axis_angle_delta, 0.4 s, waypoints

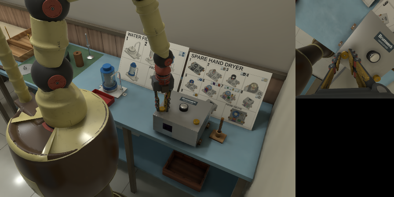R 435 -139 150, 1 0 -100, 80 -60 0, 26. Base. Camera -236 -665 969, 55 50 -67, 66 -75 -2

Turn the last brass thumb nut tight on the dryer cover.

position: -0.1 0.0 0.0; rotation: 0.02 0.10 -0.99 0.7; gripper: 3.6
base: 0.0 0.0 0.0
